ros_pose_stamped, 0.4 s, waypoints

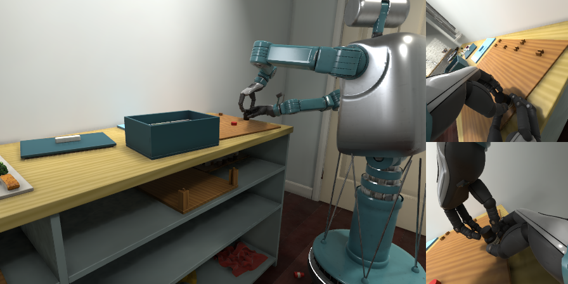R 580 224 830, 28 89 -37, 95 -30 0, 25, tips 16 27 124, 23 67 125, 7 67 125. L 582 230 863, 0 0 -100, -13 -99 0, 28, tips 15 -25 124, 24 -68 125, 6 -68 125. Base. Camera -435 1174 1068, 78 -56 -27, -58 -81 2
right_pose: {position: {x: 0.5803, y: 0.2240, z: 0.8297}, orientation: {x: -0.667, y: -0.489, z: -0.453, w: 0.333}}
right_gripper: {position: 0.0245}
right_thumb: {thumb_x: 0.0157, thumb_y: 0.0273, thumb_z: 0.1242}
right_index: {index_x: 0.0235, index_y: 0.0670, index_z: 0.1252}
right_middle: {middle_x: 0.0067, middle_y: 0.0667, middle_z: 0.1249}
left_pose: {position: {x: 0.5823, y: 0.2300, z: 0.8633}, orientation: {x: -0.998, y: 0.066, z: -0.001, w: 0.001}}
left_gripper: {position: 0.0275}
left_thumb: {thumb_x: 0.0153, thumb_y: -0.0251, thumb_z: 0.1242}
left_index: {index_x: 0.0239, index_y: -0.0677, index_z: 0.1255}
left_middle: {middle_x: 0.0061, middle_y: -0.0677, middle_z: 0.1253}
base: {forward: 0.0000, left: 0.0000, turn_left: 0.000}

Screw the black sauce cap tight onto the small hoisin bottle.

right_pose: {position: {x: 0.5804, y: 0.2242, z: 0.8293}, orientation: {x: -0.667, y: -0.489, z: -0.453, w: 0.333}}
right_gripper: {position: 0.0092}
right_thumb: {thumb_x: 0.0166, thumb_y: 0.0393, thumb_z: 0.1212}
right_index: {index_x: 0.0232, index_y: 0.0591, index_z: 0.1233}
right_middle: {middle_x: 0.0062, middle_y: 0.0608, middle_z: 0.1232}
left_pose: {position: {x: 0.5822, y: 0.2304, z: 0.8621}, orientation: {x: -0.981, y: 0.192, z: -0.001, w: 0.001}}
left_gripper: {position: 0.0052}
left_thumb: {thumb_x: 0.0170, thumb_y: -0.0480, thumb_z: 0.1168}
left_index: {index_x: 0.0225, index_y: -0.0551, index_z: 0.1221}
left_middle: {middle_x: 0.0061, middle_y: -0.0565, middle_z: 0.1209}
